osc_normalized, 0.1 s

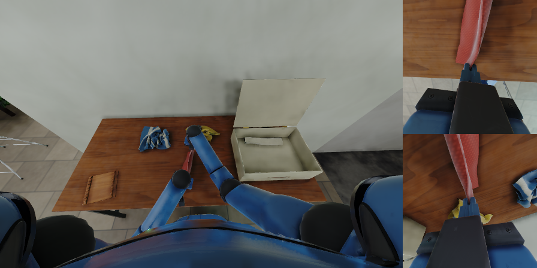R 558 35 115, 19 8 -98, 19 97 12, 4. L 326 86 115, 19 7 -98, -19 -97 -11, 4. Base. Camera 104 -3 873, 60 -2 -80, -4 -100 0

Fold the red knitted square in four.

[-0.006, -0.033, -0.032, 0.013, 0.014, 0.005, 1.00, -0.006, -0.031, -0.029, 0.014, 0.010, 0.005, 1.00, 0.000, 0.000, 0.000]
